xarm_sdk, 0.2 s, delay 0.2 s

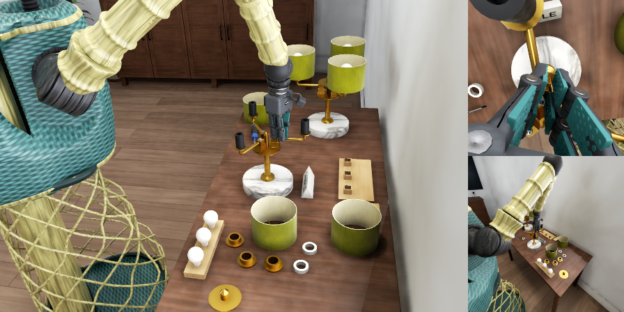R 658 -301 221, 0 1 -100, -92 -40 0, 9. Base. Camera 0 -1370 937, 35 77 -53, 89 -46 -7
arm.set_servo_cartesian([658.0, -301.5, 221.4, -179.9, 0.4, -66.2])
arm.set_gripper_position(71)
base.move(0.0, 0.0, 0.0)

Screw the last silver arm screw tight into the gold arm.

arm.set_servo_cartesian([643.0, -300.7, 221.1, -180.2, -0.1, -117.0])
arm.set_gripper_position(0)
base.move(0.1, 0.0, 0.0)
